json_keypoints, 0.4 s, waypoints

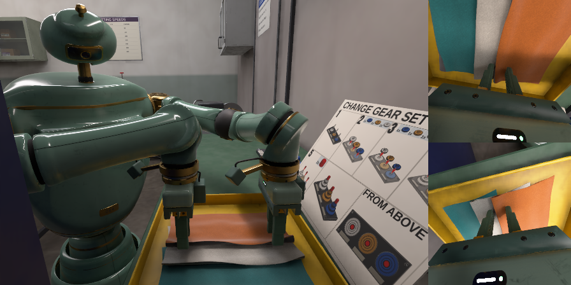R 534 -9 32, 1 0 -100, -70 71 0, 26. L 661 116 32, 0 1 -100, -70 72 1, 26. Base. Camera 840 -252 322, -65 71 -26, 74 67 -1
{"right": {"points": [533.3, -9.1, 151.8, 550.4, -25.6, 32.0, 517.9, 7.3, 31.7]}, "left": {"points": [661.1, 114.7, 151.8, 645.0, 132.4, 32.0, 677.2, 99.5, 31.7]}, "base": [0.0, 0.0, 0.000]}

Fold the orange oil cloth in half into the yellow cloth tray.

{"right": {"points": [540.2, -17.1, 155.8, 559.9, -35.8, 35.8, 521.8, 2.8, 35.8]}, "left": {"points": [667.8, 107.3, 155.8, 648.8, 127.7, 36.0, 686.9, 89.4, 35.7]}, "base": [0.0, 0.2, 0.000]}
